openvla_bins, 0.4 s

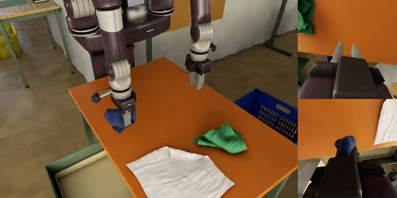R -88 79 865, 3 79 61, 53 51 -68, 20. L 192 -62 955, 3 79 62, -54 -51 67, 30. Base. Camera 1481, -3 -79 -62

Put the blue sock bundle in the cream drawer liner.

117 134 124 128 128 128 32 131 135 126 116 133 125 89 128 128 128
